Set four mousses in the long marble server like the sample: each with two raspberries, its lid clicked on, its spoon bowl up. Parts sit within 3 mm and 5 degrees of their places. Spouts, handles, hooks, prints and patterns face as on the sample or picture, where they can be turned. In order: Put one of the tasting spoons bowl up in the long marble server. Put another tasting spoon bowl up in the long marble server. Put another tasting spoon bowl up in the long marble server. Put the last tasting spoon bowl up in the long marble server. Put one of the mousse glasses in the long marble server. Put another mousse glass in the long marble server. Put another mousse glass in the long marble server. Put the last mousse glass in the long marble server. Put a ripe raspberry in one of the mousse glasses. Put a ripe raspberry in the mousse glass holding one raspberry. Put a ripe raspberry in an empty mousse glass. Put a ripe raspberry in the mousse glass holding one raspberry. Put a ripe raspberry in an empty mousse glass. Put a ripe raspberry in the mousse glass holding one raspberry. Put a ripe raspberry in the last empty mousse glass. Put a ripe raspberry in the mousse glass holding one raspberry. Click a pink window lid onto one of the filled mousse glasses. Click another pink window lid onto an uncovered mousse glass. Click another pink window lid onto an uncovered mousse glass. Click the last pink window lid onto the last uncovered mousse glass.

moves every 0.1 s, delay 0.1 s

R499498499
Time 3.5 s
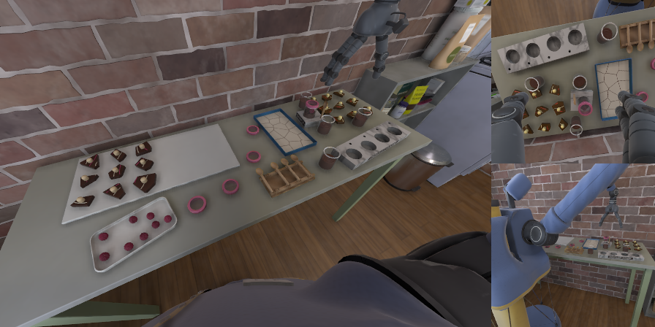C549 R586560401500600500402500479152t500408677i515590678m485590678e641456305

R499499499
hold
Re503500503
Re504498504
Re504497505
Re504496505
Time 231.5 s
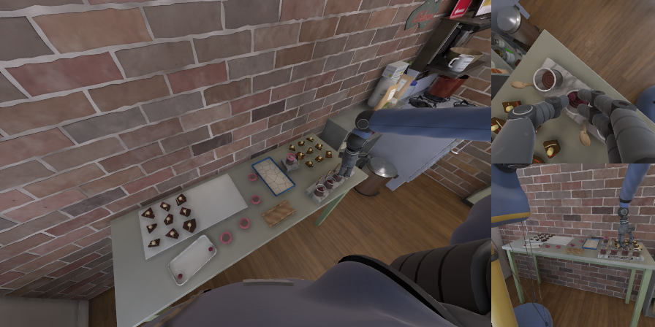C549 R636692406521597510464517408014t500481677i515517678m485518679e673552322

R454488475499501501500
R446493470499501501500e492498515
R445494470498502502500e488496518
R446494470
R446494469498501502500
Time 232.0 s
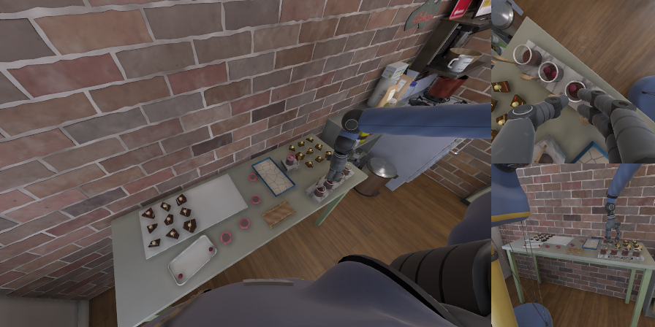C549 R615687395519598509462516409014t500481677i515517678m485518679e670551327

R446495469498502502500
R446496470498502502500e479499528
R445497469498501502500e476499530
R445498470498501502500e474502531
R446499470498502502500e471504532
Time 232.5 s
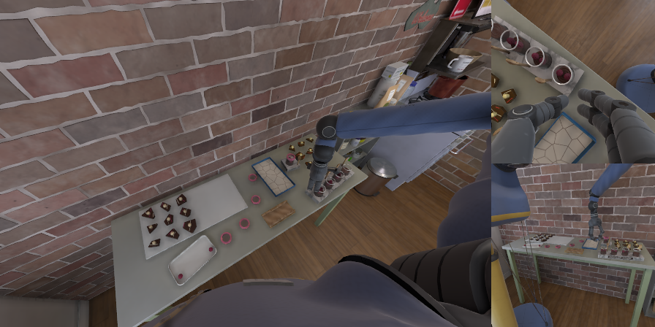C549 R583684376516598506459512410014t500481677i515517678m485518679e659551342

R446498470
R446499469498501502500
R446499469498502502500e462508532
R445499469498502502500e455507533
R445499469e452506534
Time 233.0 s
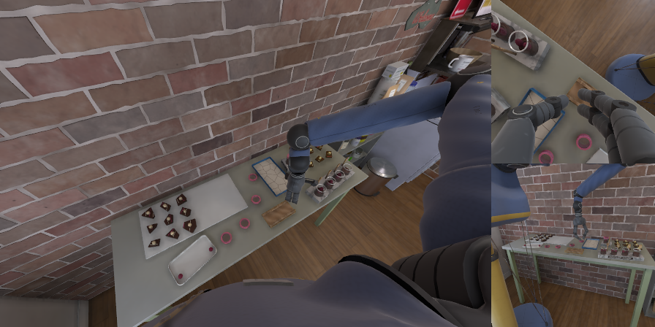C549 R554684359514599503456509411014t500481677i515517678m485518679e638554361

R446499469498501502500e450509529
R447499470498502502500e450510526
R447498470
R446499469499501502500
R445500469498501502500e443512519
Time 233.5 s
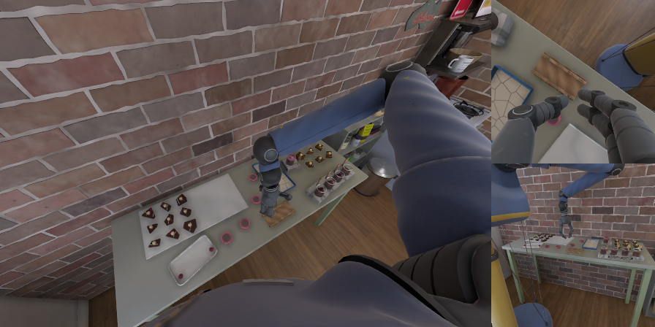C549 R525684342511599500454506412014t500481677i515517678m485518679e606558379

R446504469498502502500e440514515
R447508470499502502500e441519511
R448513470499501502500e443524507
R449517471498501502500e446525503
R450519472
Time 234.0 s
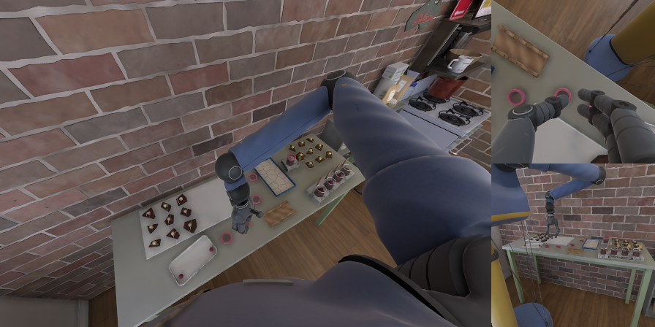C549 R499687327509600498451502413014t500481677i515517678m485518679e569568387

R451519472499501502500
R450519471499502502500e450525494
R453519473499502502500e443502495
R459517476499501502500e441482495
R471515484e461489495
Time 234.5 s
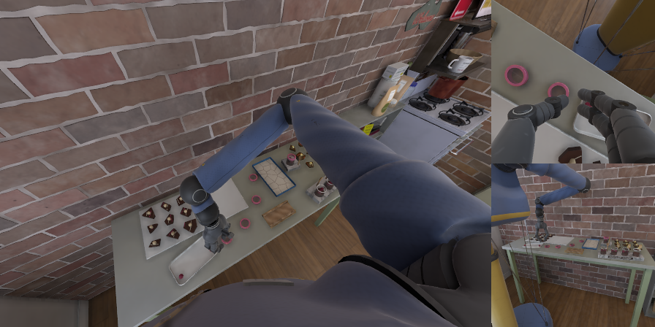C549 R469699310506600494448498414014t500481677i515517678m485518679e535578385

R483514491e484504496
R494508496e500508499
R499501499e505503501
Re505501501
hold
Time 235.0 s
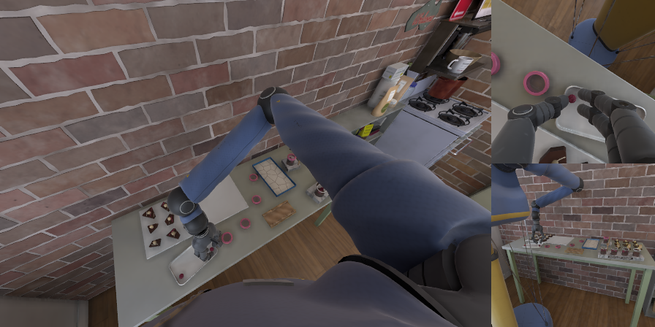C549 R461705306505600494448497415014t500481677i515517678m485518679e523577383

hold
hold
hold
hold
hold
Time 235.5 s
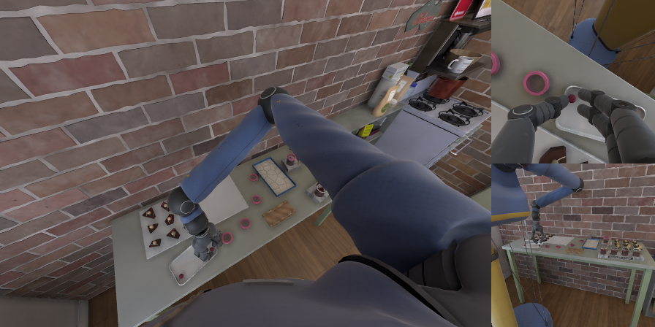C549 R461705305505600494448497415014t500481677i515517678m485518679e523577383

hold
R500500499
hold
hold
hold
R499507499
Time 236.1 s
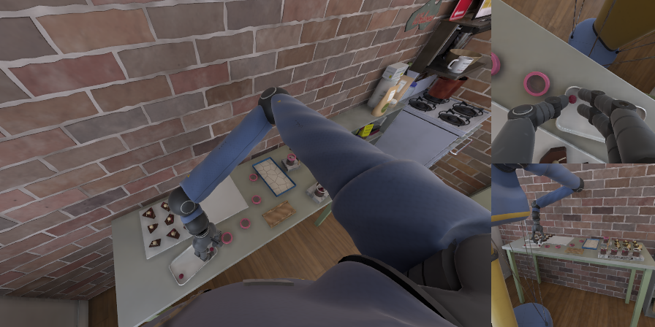C549 R461706306505600494448497415014t500481677i515517678m485518679e524578383

R499513499500500501500
R499513499
R499509500e501504499
hold
R499501499
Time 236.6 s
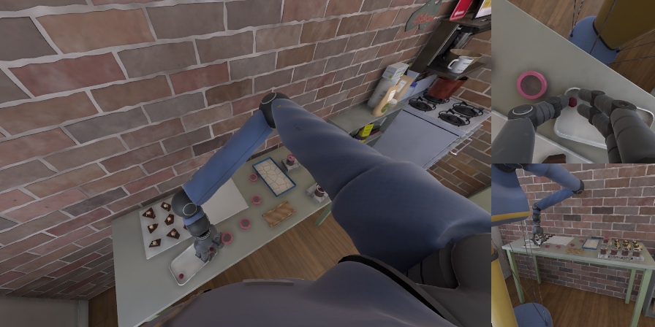C549 R460711306504600493448497415014t500481677i515517678m485518679e524581382

hold
hold
Rt500505500i500497501m500495500
Rt500506500i500496501m500494500
Rt500501500i500495500m500494500
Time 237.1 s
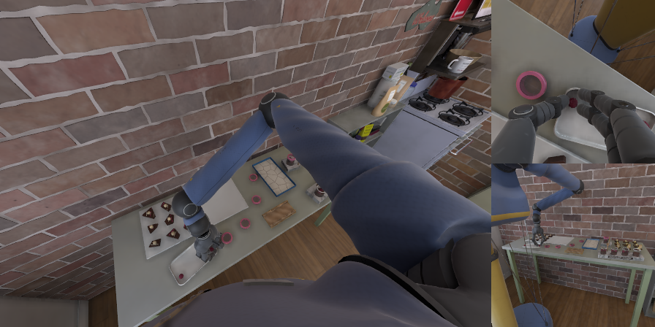C549 R460712306504600494448497415011t500483677i515516678m485516679e524581382

Ri500494499m500494499
Ri500494499m500498499
Ri500495500
Rt500504499i500500499m500498499
Ri500501500
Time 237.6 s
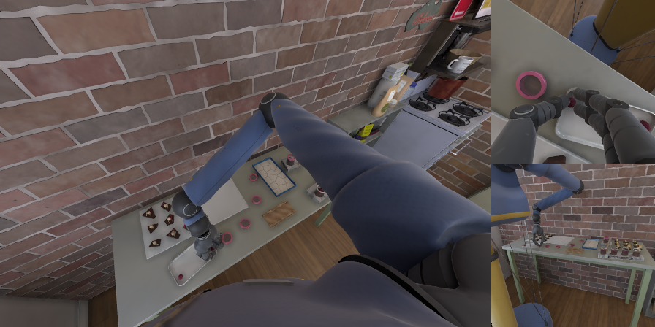C549 R460712306504600494448497415005t500483677i515508678m485512678e524581382

hold
Rm500497499
hold
hold
R503488500
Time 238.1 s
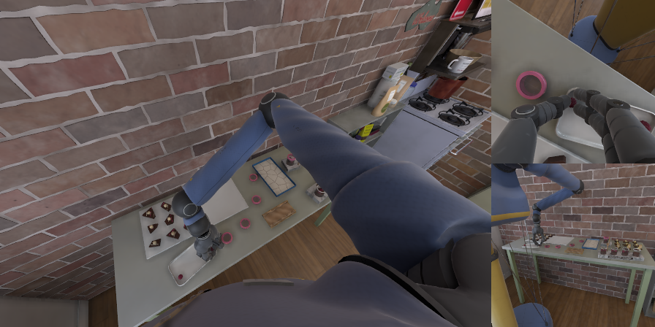C549 R460712306504600494448497415003t500485677i515510678m485511678e524581382

R510479502
R526477509499500500500
R542479514499500501500
R551480517499500501500e566479511
R553481518498500501500e572477507
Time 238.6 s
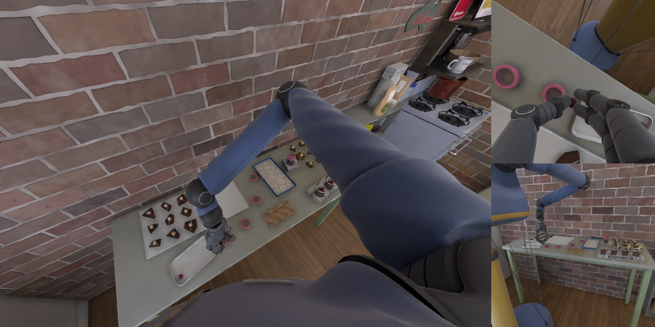C549 R475701311503600493448495415003t500485677i515510678m485511678e538574386

R552481518498500501500e576476503
R552480518499500501500e579476498
R551481518499500501500e580477492
R549483517e579480488
R548487519499500500500e578483482
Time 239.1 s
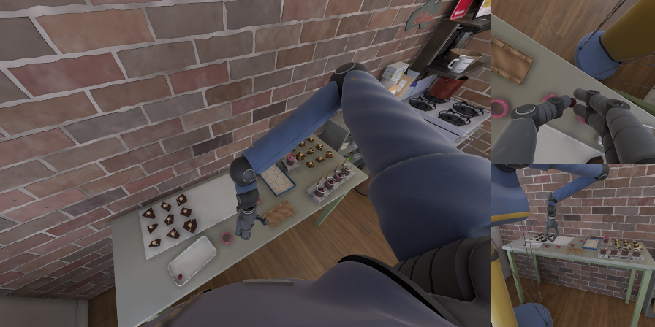C549 R503691322500600490449492415003t500485677i515510678m485511678e579561387

R547490521499501501500e579483476
R548494523499501501500e578485471
R548496525499500501500e574488467
R547498527499500501500e570490463
R549499528499500501500e566492459
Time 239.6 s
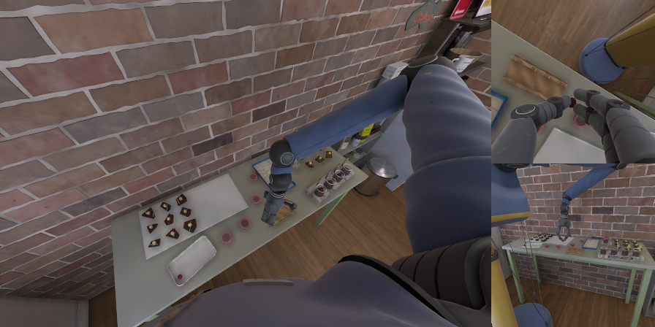C549 R530688335497599488448488415003t500485677i515510678m485511678e620552373

R551499528499500501500e560492457
R551499528499500501500
R551498529499500501500
R552499529499500501500
R551499529499500501500e540509456
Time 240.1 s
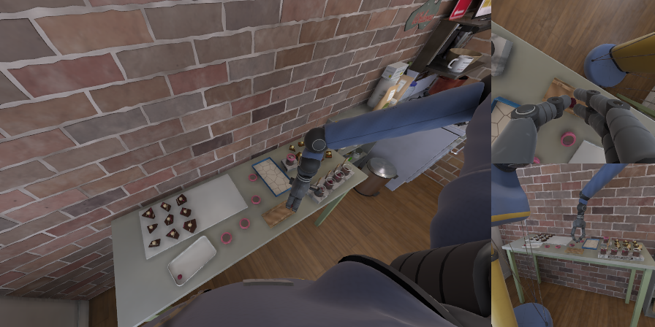C549 R558688352494599485449484415003t500485677i515510678m485511678e652549350

R550499529
R552499529499500500500
R550498529499500501500
R551498529
R551498529500500501500e514506477
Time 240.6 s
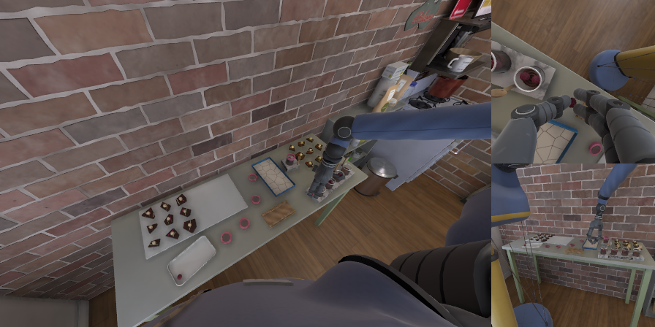C549 R584688368491598483449481416003t500485677i515510678m485511678e669551329

R550499530
R550499531500500500500
R548498533499500500500
R546498536499500501500
R545499538e492499512
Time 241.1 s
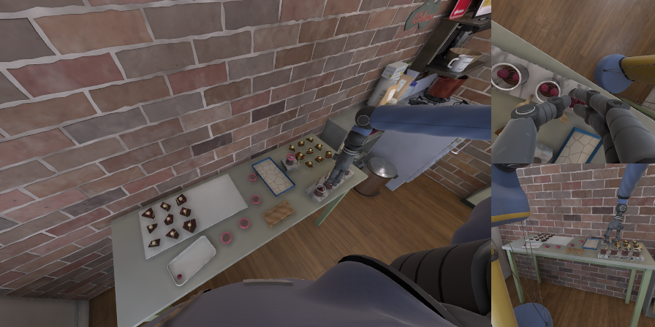C549 R614688388488597481450477416003t500485677i515510678m485511678e674552321

R545499537500500500500e490497518
R544498537500500500500e487498522
R544498537500500500500e483501525
R541498535500500500500e481502528
R535498531500500500500
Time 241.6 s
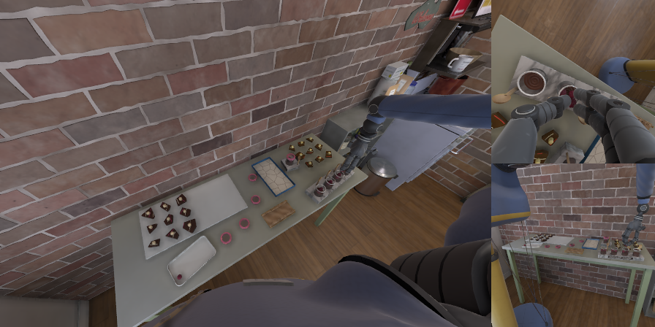C549 R639688409485597479451474417003t500485677i515510678m485511678e668551330

R527500524500500500500
R518504515
R509504508
R502501502
hold
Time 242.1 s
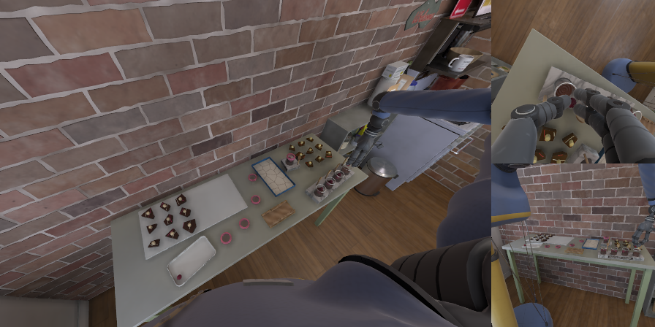C549 R651690419484596478451473417003t500485677i515510678m485511678e661553339

hold
hold
hold
hold
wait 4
R499497498
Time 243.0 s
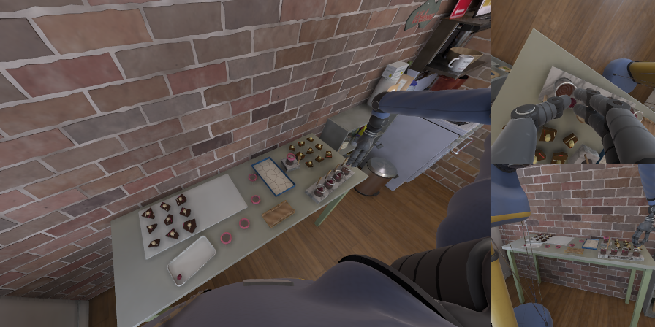C549 R651690419484596479451474417003t500485677i515510678m485511678e661553339

hold
hold
hold
R501502498
R502507499
R501508499
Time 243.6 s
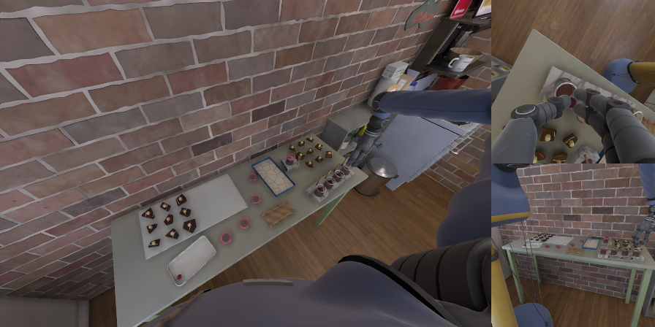C549 R651690419484596479451474417003t500485677i515510678m485511678e661553339

R500507499
R500503498
hold
hold
hold
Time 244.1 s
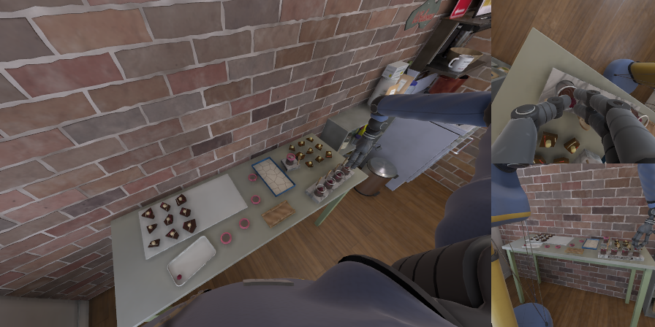C549 R652694419484596479451474417003t500485677i515510678m485511678e660555340

Rt500501500
Rm500499500
Rt500499500i500501500m500501500
Rt500498500i500503500m500502500
Rt500496500i500504500m500504500
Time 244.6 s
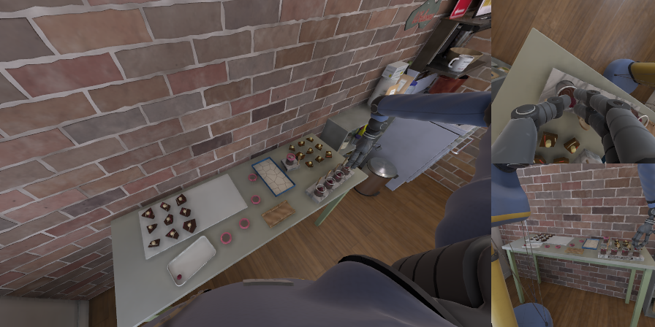C549 R652694419484596479451474417004t500484677i515510678m485512678e660555340

Rt500496500i500506500m500505500
Rt500498500i500505500
Ri500504500m500503500
hold
hold
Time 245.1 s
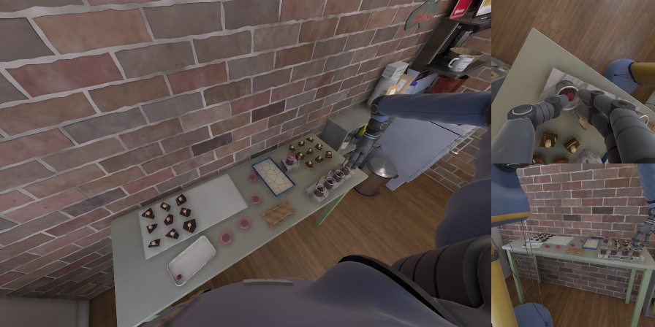C549 R652694419484596479451474417013t500480677i515516678m485516678e660555340

hold
R499492498501495500500
R500486498503489501500
R501490497507480501500
R502497496509471501500e509502490
R503500496509467501500e508505489
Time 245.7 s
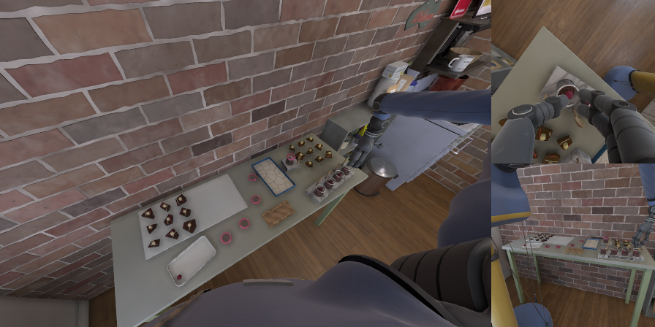C549 R652691418487597482466478408014t500480677i515517678m485518678e663552337

R502501497509467500500e509507487
R502501497509467499500
R503501497509466499500
R503500497507469498500
R502500497506473497500
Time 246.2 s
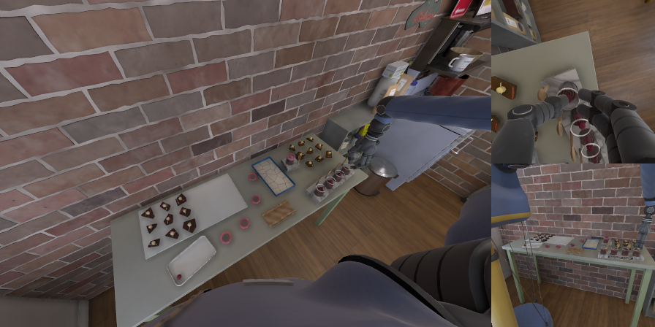C549 R654692418495600492523493403014t500480677i515517678m485518678e669552328

R501499497505479498500
R500499498503485499500
R500499499502492499500e501507500
hold
hold
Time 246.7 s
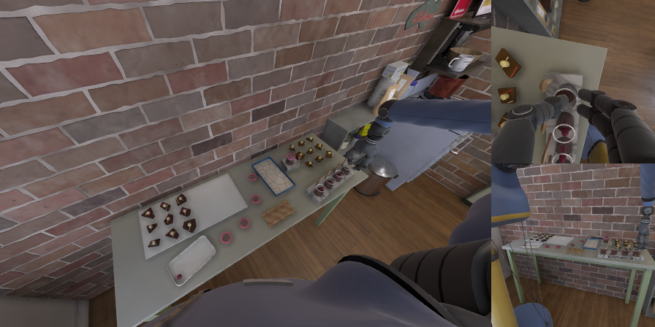C549 R656693418500600500560500420014t500480677i515517678m485518678e672553323

hold
R499497498
hold
hold
hold
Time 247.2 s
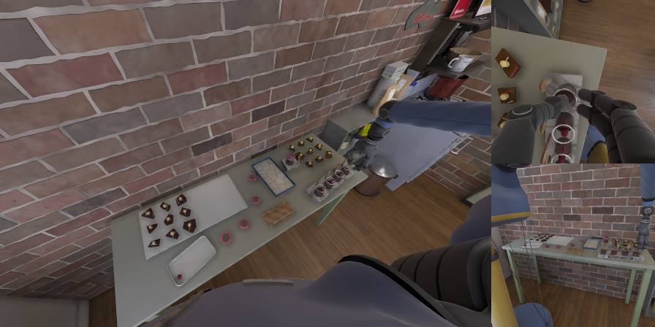C549 R656693418500600500561500421014t500480677i515517678m485518678e673554323

R500501498499501500500t500497500i500504500m500504500
R500505497
R499506497
R499506498
R500505499
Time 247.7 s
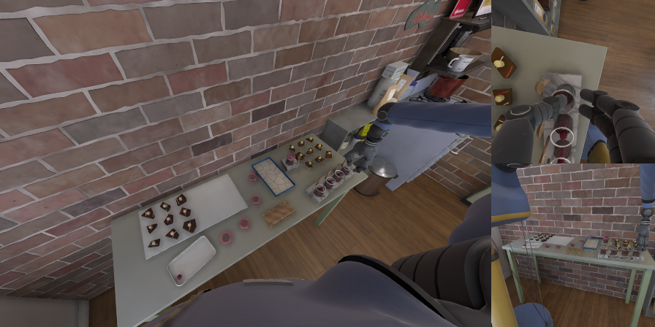C549 R656696417500600499560499420021t500478677i515521678m485521678e672554324

R499505499
R499505499
R499504498
hold
hold
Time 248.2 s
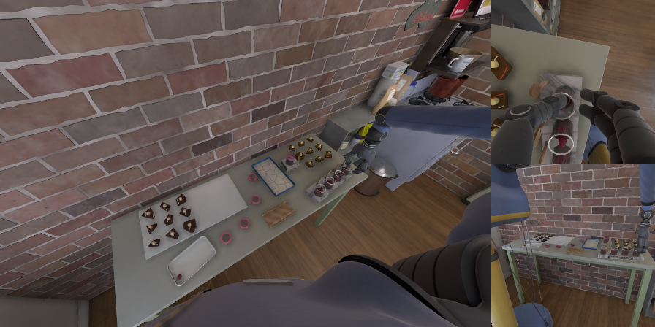C549 R656699417500600499560499420021t500478677i515521678m485521678e671556325

hold
hold
R498498498
R497498498
R496498497
R496498497
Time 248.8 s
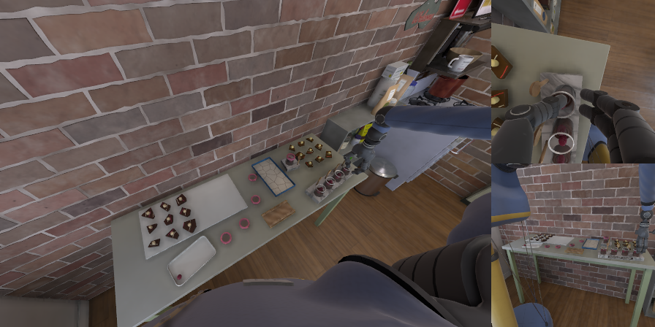C549 R655700417500600499560499420021t500478677i515521678m485521678e672556325

hold
hold
hold
R500491499
R500484499
R498482496
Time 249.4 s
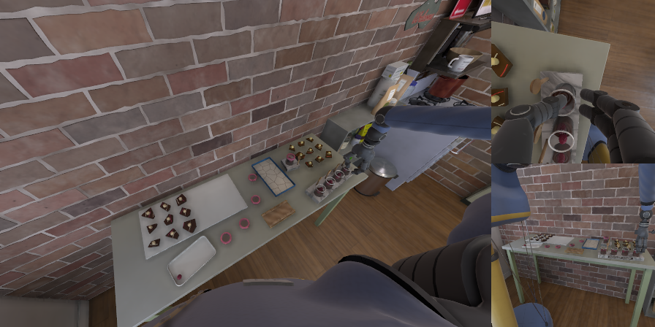C549 R655699416500600499560499420021t500478677i515521678m485521678e672556324

R495484492
R492488489
R490493488
R493497491
hold
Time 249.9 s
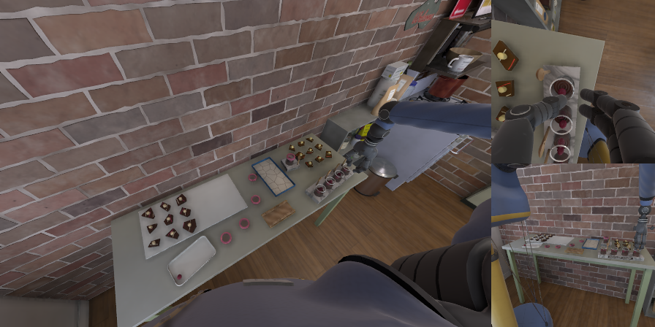C549 R652692413500600500560499420021t500478677i515521678m485521678e675554319

hold
hold
hold
hold
hold
R487497490500503500500t500503499i500499500m500498500
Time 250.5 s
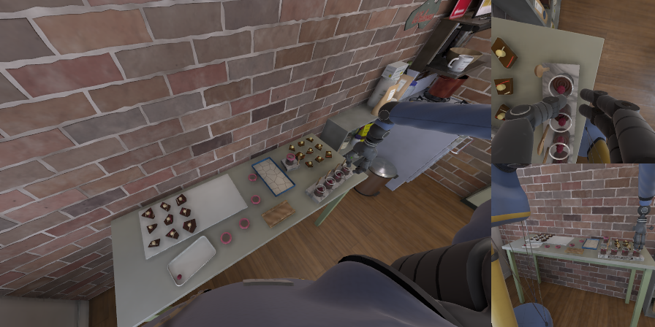C549 R652692412500600499560499420021t500478677i515521678m485522678e675554319

R473497481500507500500t500511496i500493498m500492498
R460496473500509500500t500504499i500498500m500498500
R451496467500511500500t500510496i500492497m500492497e503500496
R446496464499513500500t500496502i500500501m500501501
R445495464499513500500t500502499i500497499m500497499
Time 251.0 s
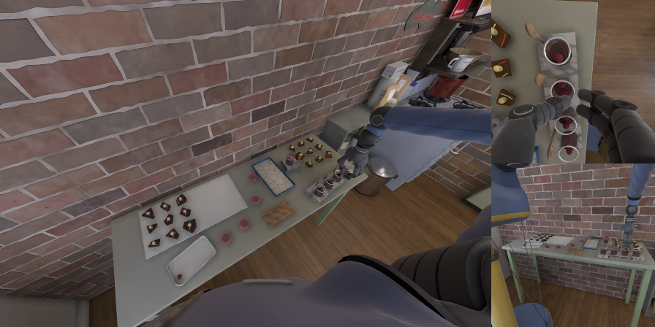C549 R636691401501600499549499413009t500485675i515517677m485517677e677554315

R446496464499513501500t500494503i500503502m500503502
R446496465499513501500i500502501m500502501e497501506
R446497464499513500500e494499512
R446497465499513500500
R445497465499513501500
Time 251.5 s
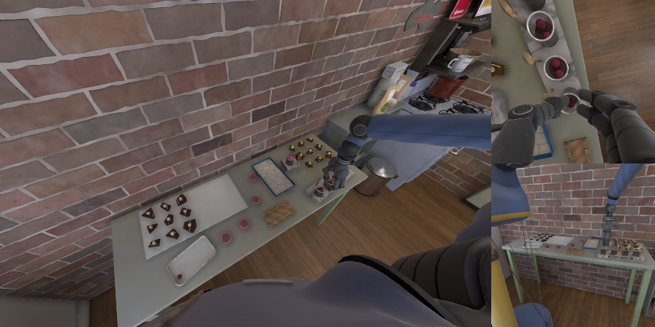C549 R604689380501600499523499403013t500481677i515517678m485517678e676554317

R445497466499512501500
R445498467499512500500e484503527
R445499467499513500500e478503532
R444499467498513500500e475505535
R445499468498513500500e472508536
